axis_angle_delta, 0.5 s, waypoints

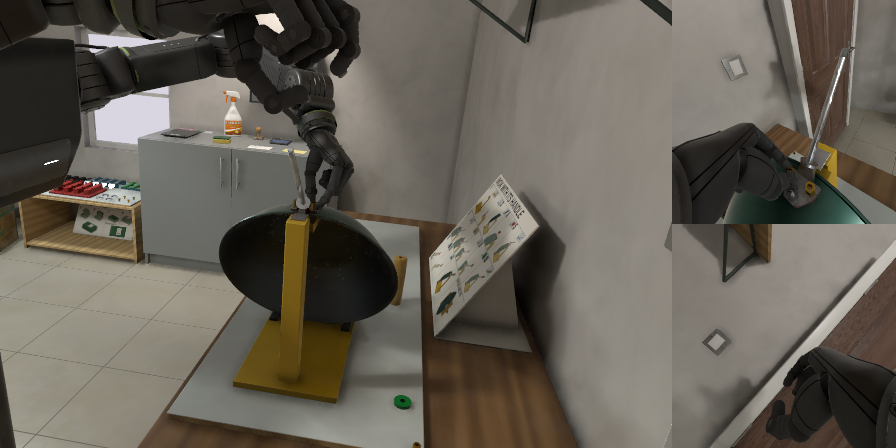R 602 -280 510, 64 0 -77, 77 0 64, 11, tips 14 23 91, 14 56 92, 5 36 62, -8 34 55, -17 33 50. L 536 101 312, -19 -37 -91, -89 45 0, 0, tips 13 -32 104, 14 -48 105, 6 -37 53, -8 -34 48, -18 -35 44. Base. Camera 661 -631 538, -12 94 -33, 99 15 8

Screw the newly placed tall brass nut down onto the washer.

right position: 0.0 0.0 0.0; gripper: 1.1; thumb: 0.0 0.0 0.0; index: 0.1 -0.1 0.0; middle: 0.0 0.0 0.0; ring: 0.0 0.0 0.0; little: 0.0 0.0 -0.1
left position: 0.1 -0.1 0.0; rotation: -0.01 0.02 -1.00 19.5; gripper: 0.0; thumb: 0.7 -3.7 -2.5; index: 0.9 3.7 -2.8; middle: 0.0 0.0 0.0; ring: -0.1 -0.1 -0.1; little: 0.0 -0.1 -0.1
base: 0.0 0.0 0.0
